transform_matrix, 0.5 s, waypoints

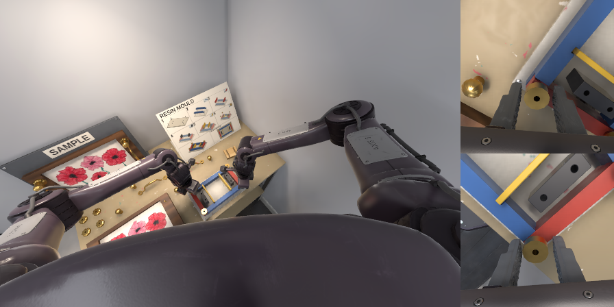R 385 -100 59, 0 0 -100, 99 -15 0, 34. L 377 151 61, 0 0 -100, -49 -87 0, 34. Base. Camera 124 -8 791, 51 -7 -86, -13 -99 0
right matrix: 0.145 0.989 0.003 0.385 0.989 -0.145 -0.003 -0.100 -0.003 0.003 -1.000 0.059; gripper: 0.034
left matrix: 0.873 -0.488 -0.003 0.377 -0.488 -0.873 -0.001 0.151 -0.002 0.003 -1.000 0.061; gripper: 0.034
base: 0.000 0.000 0.000

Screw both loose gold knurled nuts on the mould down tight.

right matrix: -0.701 0.713 0.001 0.385 0.713 0.701 -0.003 -0.100 -0.003 -0.002 -1.000 0.060; gripper: 0.000
left matrix: 1.000 0.007 -0.005 0.376 0.007 -1.000 -0.003 0.151 -0.005 0.002 -1.000 0.062; gripper: 0.000
